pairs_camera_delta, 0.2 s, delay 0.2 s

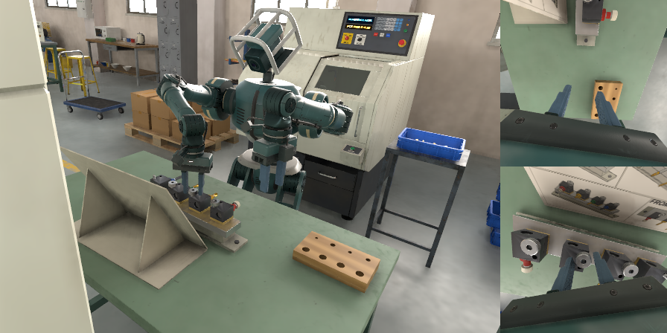R -175 72 1043, -6 91 41, -99 -10 9, 36. L 55 43 853, -6 91 41, 71 -25 66, 46. Base. Camera 631, 6 -91 -41

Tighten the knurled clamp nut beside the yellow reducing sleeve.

R: position x=+0 y=+0 z=+0 rotation rx=+2.8 ry=-48.2 rz=-22.1 | base forward=+0 left=+0 turn_left=+0.0
